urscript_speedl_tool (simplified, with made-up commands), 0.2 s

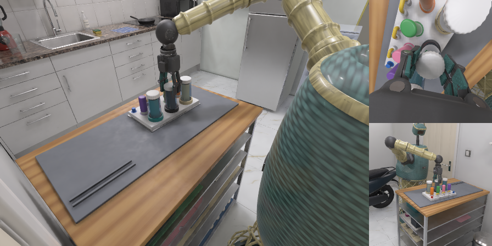R -70 400 801, -1 100 0, 85 1 -53, 54. Base. Camera 546, -1 60 80, 100 2 0

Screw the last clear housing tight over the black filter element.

speedl(in_tool([-0.004, -0.002, 0.001, 0.00, -0.01, 1.93]), a=5)
rq_move(150)
set_base([0.000, 0.000, 0.00])
